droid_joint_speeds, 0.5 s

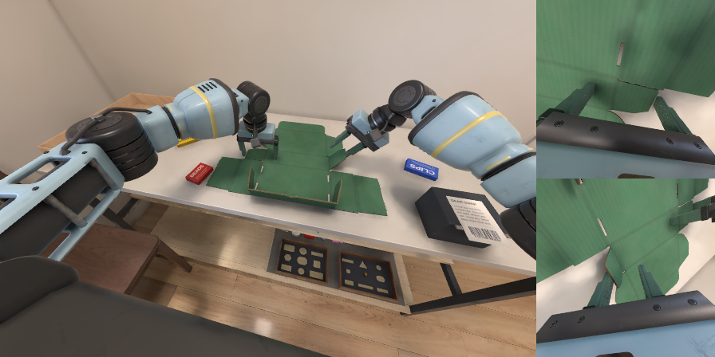R joints 115 19 -74 50 99 -74 35, 708 -106 68, 12 50 -86, 11 85 51, 45. L joints 118 18 -87 56 82 -81 40, 690 156 15, 13 -2 -99, -3 100 -2, 104. Torso joints 310. Base. Camera 219 17 429, 65 15 -74, 22 -98 0

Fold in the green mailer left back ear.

[0.07, -0.21, -0.09, -0.09, 0.02, 0.07, 0.12, 0.60, 0.03, -0.07, -0.05, -0.05, -0.05, -0.08, 0.02, 0.09, -0.001, 0.000, 0.000, 0.000]
